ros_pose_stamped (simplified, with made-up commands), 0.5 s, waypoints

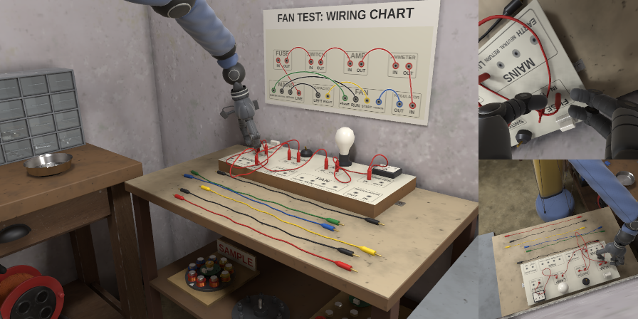R 1062 -79 68, 18 -16 -97, 67 74 1, 34, tips 0 -29 159, 15 28 160, -15 28 160. Base. Camera -93 -909 496, 75 58 -32, 60 -80 -4
pose: {position: {x: 1.0624, y: -0.0787, z: 0.0683}, orientation: {x: 0.358, y: 0.926, z: -0.042, w: 0.115}}
gripper: {position: 0.0344}
thumb: {thumb_x: 0.0000, thumb_y: -0.0289, thumb_z: 0.1585}
index: {index_x: 0.0152, index_y: 0.0280, index_z: 0.1604}
middle: {middle_x: -0.0152, middle_y: 0.0280, middle_z: 0.1600}
base: {forward: 0.0000, left: 0.0000, turn_left: 0.000}

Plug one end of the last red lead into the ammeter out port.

pose: {position: {x: 1.0603, y: -0.0790, z: 0.1572}, orientation: {x: 0.358, y: 0.926, z: -0.042, w: 0.114}}
gripper: {position: 0.0357}
thumb: {thumb_x: 0.0000, thumb_y: -0.0304, thumb_z: 0.1586}
index: {index_x: 0.0152, index_y: 0.0285, index_z: 0.1603}
middle: {middle_x: -0.0152, middle_y: 0.0284, middle_z: 0.1600}
